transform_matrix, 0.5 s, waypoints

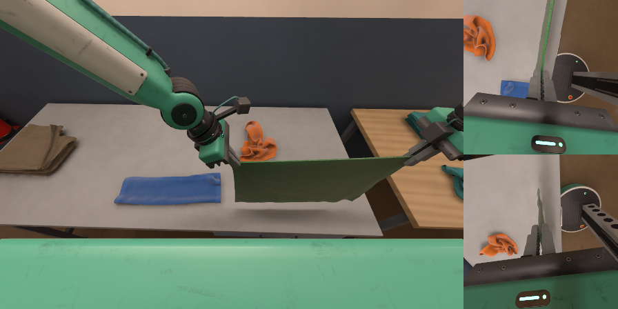R 372 -453 1172, -2 8 -100, -100 0 2, 5. L 375 -11 1159, 0 -47 -88, -100 0 0, 3. Base. Head 0 54. Camera 127 -2 1538, 58 0 -81, 0 -100 0
right matrix: 0.001 -1.000 -0.016 0.372 -0.996 -0.002 0.085 -0.453 -0.085 0.016 -0.996 1.172; gripper: 0.005
left matrix: 0.005 -1.000 -0.001 0.375 -0.885 -0.004 -0.466 -0.011 0.466 0.003 -0.885 1.159; gripper: 0.003
base: 0.000 0.000 0.000
head: 0.000 0.948

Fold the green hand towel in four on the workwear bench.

right matrix: 0.003 -1.000 -0.013 0.372 -0.996 -0.004 0.087 -0.453 -0.087 0.012 -0.996 1.171; gripper: 0.000
left matrix: 0.002 -1.000 0.002 0.375 -0.886 -0.003 -0.463 -0.010 0.463 -0.001 -0.886 1.159; gripper: 0.000
